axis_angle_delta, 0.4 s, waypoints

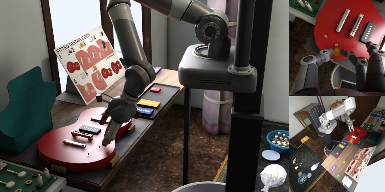R 392 331 93, 46 11 -88, 22 -97 -1, 20, tips 0 -23 175, 30 96 176, 0 20 177, -30 96 176. Base. Camera -62 1448 855, 24 -86 -45, -97 -25 -3

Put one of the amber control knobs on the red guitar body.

position: 2.2 0.7 -0.3; gripper: 0.5; thumb: 0.0 1.0 -0.3; index: 0.0 0.0 0.0; middle: 0.0 -1.3 -0.5; ring: 0.0 0.0 0.0
base: 0.0 0.0 -0.1
